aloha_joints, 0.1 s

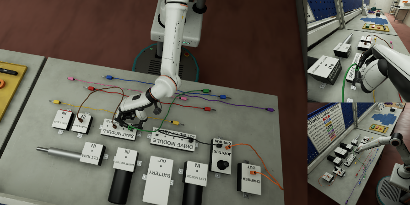R joints -5 32 98 129 -53 -11, 766 -91 926, 53 -1 -85, -5 -100 -1, 3, tips 27 49 154, 28 83 157, 9 64 89, -15 61 79, -31 59 72. Torso joints 505. Base. Camera 968 47 1790, -37 -6 -93, -18 98 1
[-0.082, 0.560, 1.713, 2.254, -0.919, -0.195, 0.03, 0.027, 0.049, 0.154, 0.028, 0.083, 0.157, 0.009, 0.064, 0.089, -0.015, 0.061, 0.079, -0.031, 0.059, 0.072, 0.505, 0.000, 0.000, 0.000]

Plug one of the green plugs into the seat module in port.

[-0.090, 0.584, 1.712, 2.228, -0.924, -0.149, 0.00, 0.029, 0.065, 0.146, 0.028, 0.066, 0.148, 0.009, 0.064, 0.089, -0.014, 0.061, 0.079, -0.030, 0.059, 0.072, 0.505, 0.000, 0.000, 0.000]
